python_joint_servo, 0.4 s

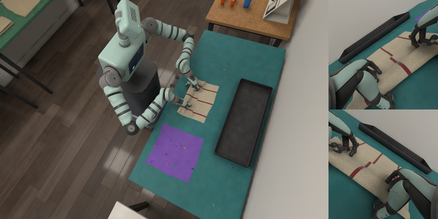R joints 59 49 -52 121 61 -93 109, 510 -80 0, 0 26 -97, 100 0 0, 31, tips 13 10 91, 13 70 91, 6 37 62. L joints 62 43 -54 118 60 -96 112, 513 46 2, 1 -26 -97, -100 1 -1, 33, tips 12 -8 92, 13 -71 93, 6 -37 62. Torso joints 155. Base. Camera 732 -574 1117, -27 33 -91, 89 45 -10
right.servo_j([1.033, 0.853, -0.910, 2.117, 1.058, -1.622, 1.911])
right.gripper.move(0.031)
right.move_thumb(0.013, 0.010, 0.091)
right.move_index(0.013, 0.070, 0.091)
right.move_middle(0.006, 0.037, 0.062)
left.servo_j([1.081, 0.748, -0.941, 2.066, 1.042, -1.681, 1.951])
left.gripper.move(0.033)
left.move_thumb(0.012, -0.008, 0.092)
left.move_index(0.013, -0.071, 0.093)
left.move_middle(0.006, -0.037, 0.062)
torso.move(0.155)
base.move(0.000, 0.000, 0.000)

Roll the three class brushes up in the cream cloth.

right.servo_j([1.034, 0.852, -0.910, 2.117, 1.059, -1.623, 1.911])
right.gripper.move(0.016)
right.move_thumb(0.014, 0.021, 0.090)
right.move_index(0.014, 0.057, 0.091)
left.servo_j([1.079, 0.747, -0.942, 2.064, 1.042, -1.680, 1.951])
left.gripper.move(0.017)
left.move_thumb(0.013, -0.020, 0.091)
left.move_index(0.014, -0.059, 0.092)
left.move_middle(0.006, -0.037, 0.063)
